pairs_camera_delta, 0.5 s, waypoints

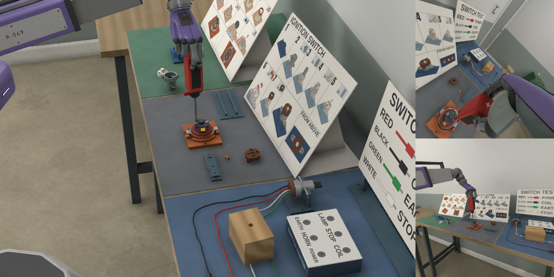R -39 -206 1831, 1 80 60, 32 56 -76, 36, tips 15 19 122, 23 70 122, 7 70 122, -8 29 64, -17 31 56. Base. Camera 1153, -3 -81 -58

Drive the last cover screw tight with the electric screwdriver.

position x=+0 y=+3 z=+3 rotation rx=+0.0 ry=-0.1 rz=+0.2 grip=-15 thumb thumb_x=+4 thumb_y=+40 thumb_z=-17 index index_x=-2 index_y=-20 index_z=-6 middle middle_x=-1 middle_y=-21 middle_z=-9 ring ring_x=+0 ring_y=+0 ring_z=-1 little little_x=+1 little_y=+0 little_z=+1 | base forward=+0 left=+0 turn_left=+0.0
